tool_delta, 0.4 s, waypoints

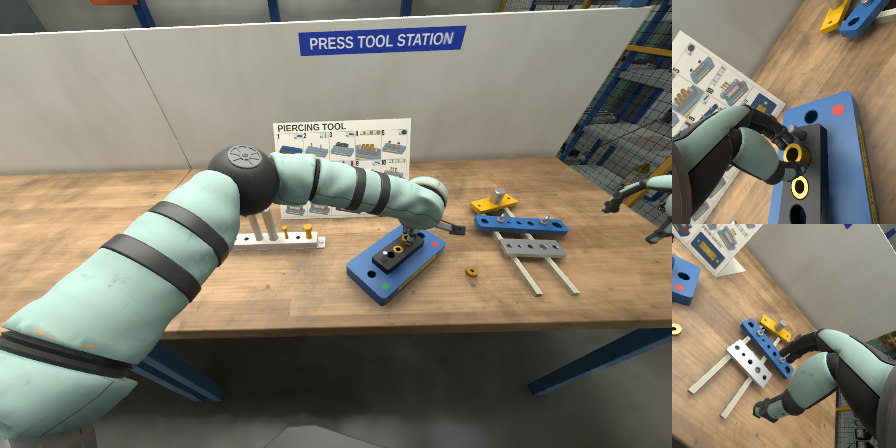R 511 296 304, -1 100 0, -2 0 100, 64, tips 13 1 104, 20 78 105, 6 78 105. L 169 434 414, -2 100 0, -20 -1 -98, 26, tips 13 -20 105, 19 -58 105, 6 -58 105. Base. Camera 516, -2 68 73, 100 3 0

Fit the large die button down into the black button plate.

R500500500500500500501t500500500i500500500m500500500 L499500491500501500474t499495500i501502501m500504500
